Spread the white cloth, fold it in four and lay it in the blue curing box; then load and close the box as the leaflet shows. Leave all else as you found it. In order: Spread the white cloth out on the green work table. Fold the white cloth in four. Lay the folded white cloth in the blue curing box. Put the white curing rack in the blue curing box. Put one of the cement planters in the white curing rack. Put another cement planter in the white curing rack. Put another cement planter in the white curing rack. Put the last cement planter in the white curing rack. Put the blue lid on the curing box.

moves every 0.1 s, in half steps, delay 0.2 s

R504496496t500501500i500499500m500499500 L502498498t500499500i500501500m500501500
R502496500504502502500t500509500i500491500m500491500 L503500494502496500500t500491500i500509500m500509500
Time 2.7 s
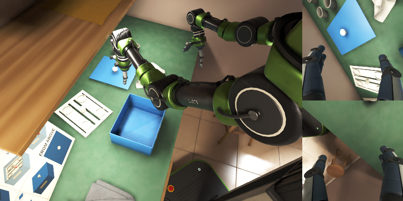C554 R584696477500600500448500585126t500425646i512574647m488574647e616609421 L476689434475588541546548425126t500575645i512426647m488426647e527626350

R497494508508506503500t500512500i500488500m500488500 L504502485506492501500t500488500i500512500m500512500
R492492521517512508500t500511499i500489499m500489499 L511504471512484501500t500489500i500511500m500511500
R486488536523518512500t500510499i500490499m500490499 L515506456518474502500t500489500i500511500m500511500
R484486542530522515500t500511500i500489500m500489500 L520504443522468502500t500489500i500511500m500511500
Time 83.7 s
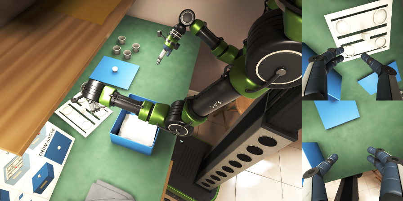C554 R534678455478597512552502586071t500455646i512544647m488543647e627651423 L445704386491599509442487580041t500530645i512471647m488471646e542645338

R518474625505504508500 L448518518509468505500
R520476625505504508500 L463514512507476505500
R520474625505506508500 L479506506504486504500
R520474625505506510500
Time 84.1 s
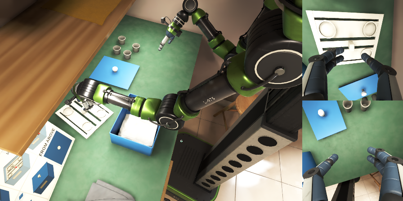C554 R537674477473595514554503584071t500455646i512544647m488543647e620651428 L433709391486598511425482564041t500530645i512471647m488471646e534642342

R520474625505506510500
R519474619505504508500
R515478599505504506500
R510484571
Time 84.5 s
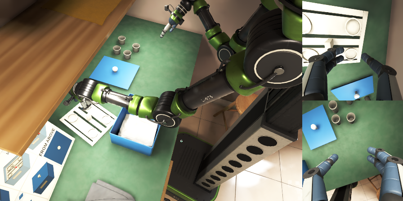C554 R540669500468593518556504582071t500455646i512544647m488543647e614649438 L430710392484598512421480558041t500530645i512471647m488471646e532641343

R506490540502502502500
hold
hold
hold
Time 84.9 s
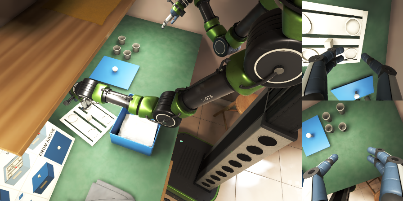C554 R542666515466592519558504582071t500455646i512544647m488543647e611647448 L430710392484598512421480559041t500530645i512471647m488471646e532641343

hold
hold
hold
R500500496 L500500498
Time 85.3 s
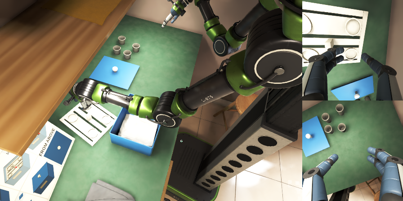C554 R542666515466592520558504581071t500455646i512544647m488543647e611647448 L430710392484598512422480559041t500530645i512471647m488471646e532641343

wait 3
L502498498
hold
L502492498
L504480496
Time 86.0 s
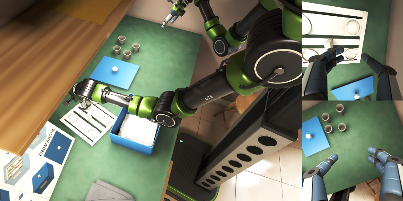C554 R542666515466592520558504581071t500455646i512544647m488543647e611647448 L430710391484598512422480559041t500530645i512471647m488471646e532640343

L514472484
L536472464500498500500
L552484446
L560500439500496500500
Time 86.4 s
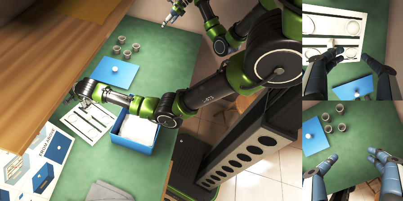C554 R542666515466592520558504581071t500455646i512544647m488543647e611647448 L431707390484598512422480559041t500530645i512471647m488471646e533641343

L549516450
L529526471
L511524487
hold
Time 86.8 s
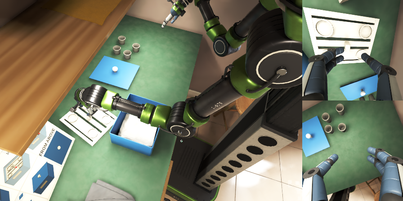C554 R542666515466592520558504581071t500455646i512544647m488543647e611647448 L440707381483598512420480557041t500530645i512471647m488471646e544646337

hold
hold
hold
hold
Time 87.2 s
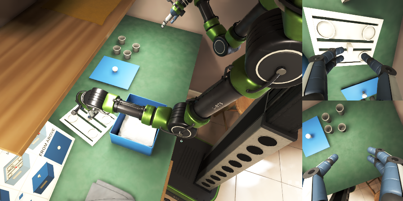C554 R541666515466592520558504581071t500455646i512544647m488543647e610647448 L441710380484598512420480557041t500530645i512471647m488471646e545647336

hold
L500506500
L500514500
L502526500
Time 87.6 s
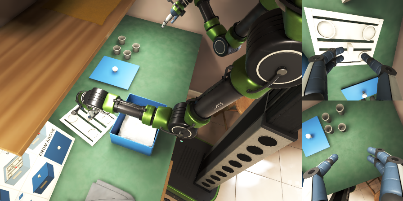C554 R542666515466592520558504581071t500455646i512544647m488543647e611647448 L441710380484598512420480557041t500530645i512471647m488471646e545647336

L502536500
L502542500
L500542500500500500500t500496500i500504500m500504500
L502534500t500495500i500505500
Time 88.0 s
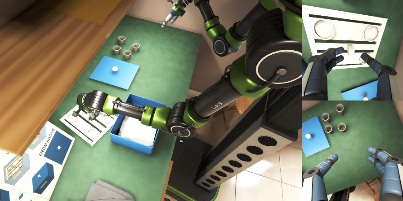C554 R542666515466592520558504581071t500455646i512544647m488543647e611647448 L441715380484598512420480557041t500530645i512471647m488471646e545646337

L502526500t500495500i500505500m500504500
L502514498t500495500i500505500m500504500
Lt500495500i500505500m500504500
Lt500495500i500505500m500504500
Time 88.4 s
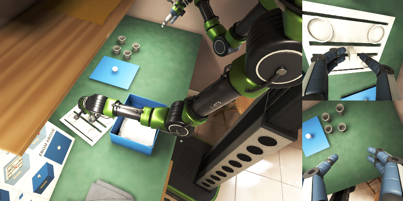C554 R542666515466592520558504581071t500455646i512544647m488543647e611647448 L441721380484598511420480557032t500525645i512476647m488475646e543646337

Lt500495500i500505500m500504500
Lt500495500i500505500m500504500
Lt500495500i500505500m500504500
Lt500495500i500505500m500504500
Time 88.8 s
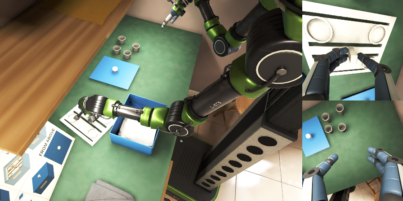C554 R542666515466592520558504581071t500455646i512544647m488543647e611647448 L441721380484598511420480557020t500519645i512482647m488480646e543646337

Lt500501500i500501500m500504500
Lt500501500m500504501
Lm500504500
L502492500t500490497i500507498m500504498
L502484500t500481492i500514495m500510495
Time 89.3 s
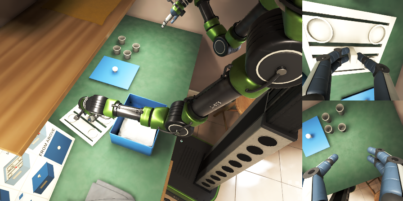C554 R542666515466592520558504581071t500455646i512544647m488543647e611647448 L441721380484598511420480557015t500517646i512484647m488485647e543646337

L502472500t500476488i500518492m500516493
L502462498i500519492m500517493
L502462498
L502468498t500480490i500520491m500518492
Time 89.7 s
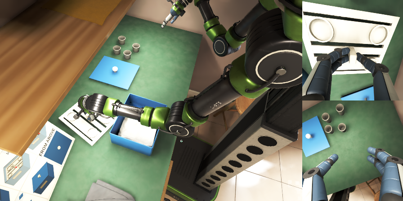C554 R541666515466592520558504581071t500455646i512544647m488543647e611647448 L441718380484598511420480557010t500513644i512485647m488485646e543646337

Lt500481491
hold
hold
L502478504504496500500
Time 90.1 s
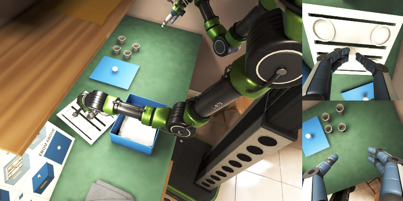C554 R542666515466592520558504581071t500455646i512544647m488543647e611647448 L441714380484598511420480557010t500512644i512485647m488485647e545646337

L505454510508494499500
L505420510510494501500
L507396507508496501500
L508384503504500504500
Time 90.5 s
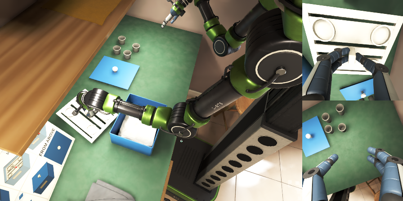C554 R541666515466592520558504581071t500455646i512544647m488543647e611647448 L441709381484598514419479555010t500512644i512485647m488485647e545647336

L514386500502504502500
L526406495500514502500
L541432491498522502500
L559460487494532501500t500482492i500521490m500519491
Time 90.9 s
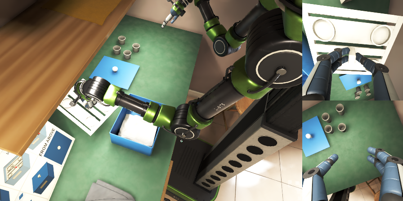C554 R542666515466592520558504581071t500455646i512544647m488543647e611647448 L443690382482597517420476555010t500512644i512485647m488485647e548647336

L571480486492540499500
L579490485492544497500
L579492485492544497500
L579494485494544497500
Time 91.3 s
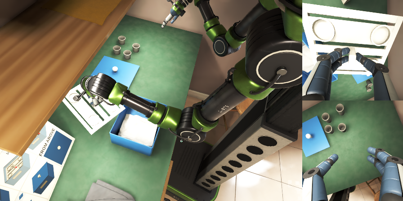C554 R542666515466592520558504581071t500455646i512544647m488543647e611647448 L453683380485598516432478570010t500512644i512485647m488485646e553649333

L579494487493546495500
L579494487493546495500
L579492485493546495500
L579492485495544494500
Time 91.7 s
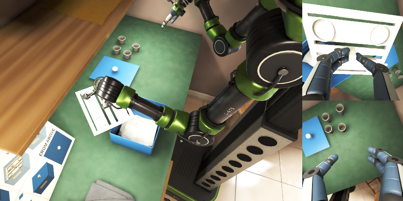C554 R542666515466592520558504581071t500455646i512544647m488543647e611647448 L467683378492599515453483587010t500513644i512485647m488485646e560650331

L579494485497544494500
L579494485497544494500
L581494485497544492500
L579492485499544492500
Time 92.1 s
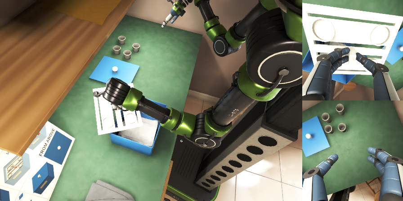C554 R542666515466592520558504581071t500455646i512544647m488543647e611647448 L481682376498599513478486597010t500513644i512485647m488485646e566651329

L579494485499546492500
L579492485501546494500
L579494487501544494500
L571502488501540494500
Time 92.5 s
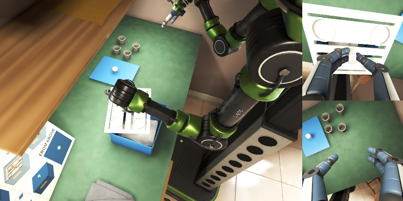C554 R542666515466592520558504581071t500455646i512544647m488543647e610647448 L495681373505599512505488599010t500513644i512485647m488485646e571651328

L561512489501534494500
L539520492499522494500
L519524494
L506518497
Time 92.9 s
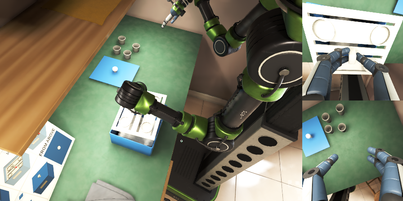C554 R542666515466592520558504581071t500455646i512544647m488543647e610647448 L507682371511599511528487595010t500513644i512485647m488485646e576651326

Lt500483492m500519491
hold
hold
L502504498
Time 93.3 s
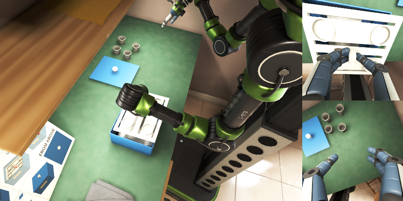C554 R542666515466592520558504581071t500455646i512544647m488543647e610647448 L508685371513599510530487594010t500513644i512485647m488485646e577651326

L500510496502500500500
L497518494
L497522494504500500500
L495520494
L493516493
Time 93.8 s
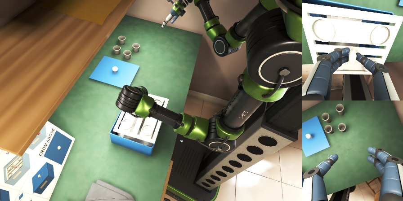C554 R542666515466592520558504581071t500455646i512544647m488543647e610647448 L508687371513599511530486594010t500513644i512485647m488485646e577651326

L489512493
L489512493
L491514493
L495520494
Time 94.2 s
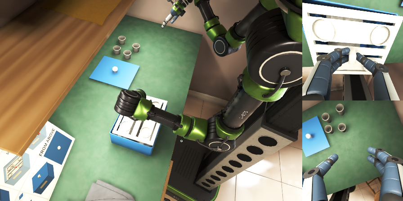C554 R542666515466592520558504581071t500455646i512544647m488543647e610647448 L506691370513598512530485594010t500513644i512485647m488485646e577651326

L502528498497500506500
L506536501493500513500
L510548501494500515500
L510554501493500513500
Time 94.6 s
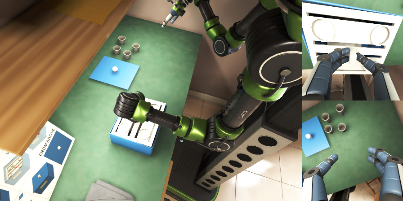C554 R542666515466592520558504581071t500455646i512544647m488543647e610647448 L505695370511599511530486594010t500513644i512486646m488486646e577651326

L510558503495500511500
L508554503495500511500
L508548501497500508500
L506538499
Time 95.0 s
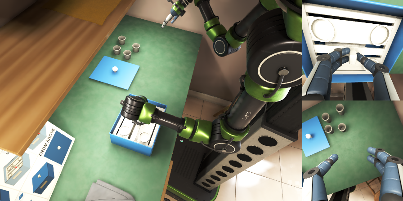C554 R542666515466592520558504581071t500455646i512544647m488543647e610647448 L506705370504600507531492595010t500513644i512486646m488486646e581650325

L504526500
L502514500t500483493i500521490
L502506498
hold
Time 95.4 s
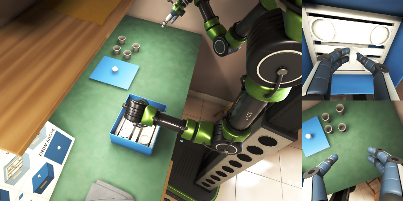C554 R542666515466592520558504581071t500455646i512544647m488543647e610647448 L507712370501600506531494595010t500513644i512486646m488486646e583650324

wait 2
L502502500t500491497i500511496m500510496
Lt500501500i500501500m500501500
Lt500502500i500499500m500499500
Lt500502500i500497500m500497500
Lt500503500i500496500m500496500
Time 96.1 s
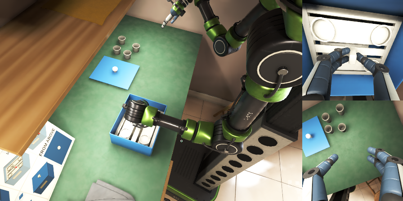C554 R542666515466592520558504581071t500455646i512544647m488543647e610647448 L507712370501600506531494595012t500514644i512485647m488485646e583650324

Lt500505500i500494500m500494500
Lt500506500
Lt500504501
hold
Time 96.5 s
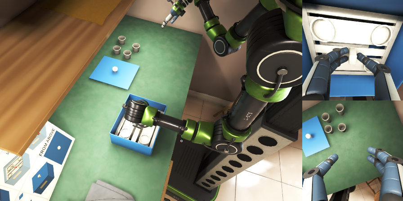C554 R542666515466592520558504581071t500455646i512544647m488543647e610647448 L507712371501600506531494595020t500518645i512481647m488481646e583650324

Lt500501501
L500488498t500501500
L500470498
L497444494500500502500t500501500i500499500m500499500
L494416485498498504500t500501500
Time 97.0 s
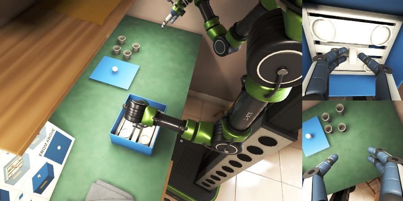C554 R542666515466592520558504581071t500455646i512544647m488543647e610647448 L507712370501600506531494595027t500523646i512478647m488478646e583650324

L484404466497492506500i500499500
L472408443495486511500
L459420422496482515500
L452430407494480519500
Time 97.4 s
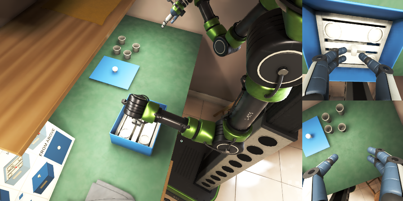C554 R542666515466592520558504581071t500455646i512544647m488543647e610647448 L506699368498600505530496595029t500524645i512478647m488477646e584650324

L447434401494478521500
L447434399494476521500
L447434399496476521500
L446434397496476521500
